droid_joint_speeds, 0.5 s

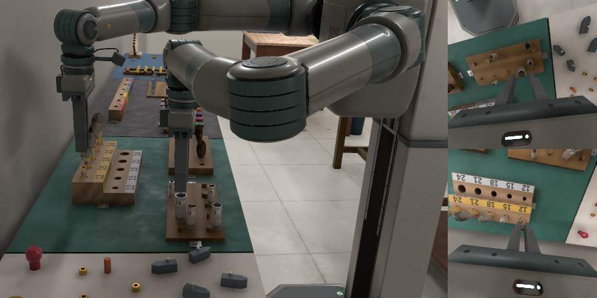R joints 90 -7 -94 51 -88 87 -122, 701 116 136, 0 0 -100, -1 100 0, 11. L joints 81 50 -88 127 -98 90 -107, 478 226 100, 0 0 -100, 8 100 0, 38. Torso joints 671. Base. Camera 489 1169 522, -10 -93 -34, -100 8 5

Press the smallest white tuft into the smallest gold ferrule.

[0.00, 0.01, 0.00, 0.02, 0.00, 0.00, 0.01, 1.00, 0.00, 0.00, 0.00, 0.00, 0.00, 0.00, 0.00, 0.70, 0.000, 0.000, 0.000, 0.000]
